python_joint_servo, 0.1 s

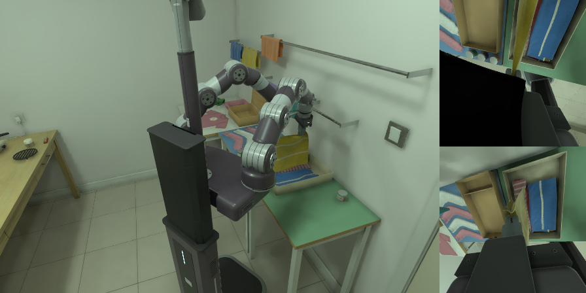R joints -10 50 8 65 7 45 38, 621 -74 256, 20 12 -97, -52 -83 -21, 3. L joints -29 32 17 87 -16 46 9, 471 13 259, 10 17 -98, -52 -83 -20, 8. Torso joints 791. Base. Camera -569 -632 927, 61 61 -50, 68 -73 -6
right.servo_j([-0.170, 0.871, 0.138, 1.134, 0.121, 0.778, 0.659])
right.gripper.move(0.003)
left.servo_j([-0.507, 0.561, 0.290, 1.511, -0.286, 0.795, 0.157])
left.gripper.move(0.008)
torso.move(0.791)
base.move(0.000, 0.000, 0.000)

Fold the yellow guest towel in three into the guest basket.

right.servo_j([-0.166, 0.872, 0.154, 1.149, 0.113, 0.750, 0.658])
left.servo_j([-0.515, 0.576, 0.302, 1.510, -0.279, 0.770, 0.164])
left.gripper.move(0.006)
base.move(0.000, 0.000, 0.001)
